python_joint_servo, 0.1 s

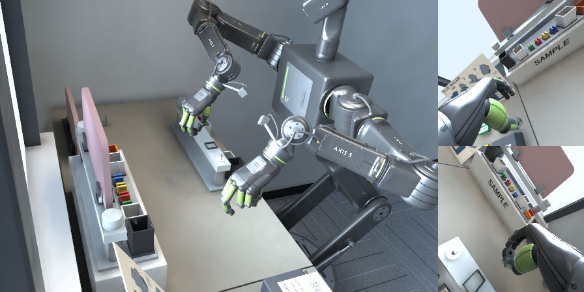R joints 113 32 -109 131 61 -71 81, 406 -64 189, 6 -12 -99, 92 39 1, 21, tips 15 28 124, 23 63 125, 6 66 125, -10 43 56, -22 42 51. L joints 79 86 -66 128 69 -76 50, 415 356 225, 0 1 -100, -99 -13 0, 51, tips 15 -14 124, 24 -80 125, 6 -80 125, -10 -41 66, -21 -39 60. Torso joints 357. Base. Camera 792 1057 879, -33 -78 -53, -94 33 10
right.servo_j([1.969, 0.563, -1.904, 2.284, 1.057, -1.246, 1.414])
right.gripper.move(0.021)
right.move_thumb(0.015, 0.028, 0.124)
right.move_index(0.023, 0.063, 0.125)
right.move_middle(0.006, 0.066, 0.125)
right.move_ring(-0.010, 0.043, 0.056)
right.move_little(-0.022, 0.042, 0.051)
left.servo_j([1.379, 1.508, -1.159, 2.230, 1.201, -1.330, 0.868])
left.gripper.move(0.051)
left.move_thumb(0.015, -0.014, 0.124)
left.move_index(0.024, -0.080, 0.125)
left.move_middle(0.006, -0.080, 0.125)
left.move_ring(-0.010, -0.041, 0.066)
left.move_little(-0.021, -0.039, 0.060)
torso.move(0.357)
base.move(0.000, 0.000, 0.000)

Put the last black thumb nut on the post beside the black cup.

right.servo_j([1.970, 0.555, -1.901, 2.282, 1.059, -1.249, 1.417])
right.gripper.move(0.006)
right.move_thumb(0.017, 0.043, 0.120)
right.move_index(0.022, 0.056, 0.123)
right.move_middle(0.006, 0.057, 0.122)
right.move_ring(-0.011, 0.043, 0.056)
right.move_little(-0.021, 0.041, 0.051)
left.servo_j([1.377, 1.516, -1.161, 2.228, 1.204, -1.324, 0.864])
left.move_thumb(0.015, -0.013, 0.124)
left.move_ring(-0.010, -0.041, 0.065)
left.move_little(-0.021, -0.039, 0.059)
